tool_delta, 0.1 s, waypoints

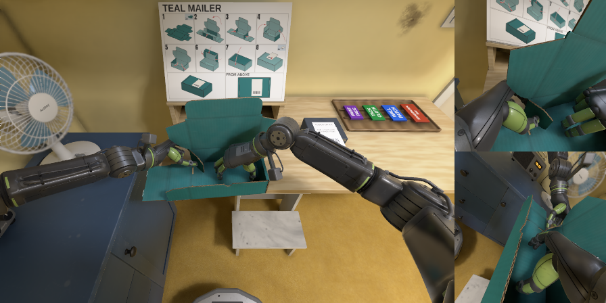R 27 533 368, -1 100 9, -100 -1 8, 82, tips 15 -3 124, 24 95 125, 6 94 125, -10 40 65, -21 39 59. L -106 511 423, 78 63 1, 2 -1 -100, 23, tips 15 -26 124, 23 -64 126, 6 -64 125, -10 -40 66, -22 -39 60. Base. Head 0 49. Camera 1409, 0 75 66, 100 0 0

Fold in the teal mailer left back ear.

R502498510501500501498t500503500i500501500m500499500r500500500l500500499 L501498502500499500498t500501500i501500500m500505500r500500500l500500500 B500500500 E503499
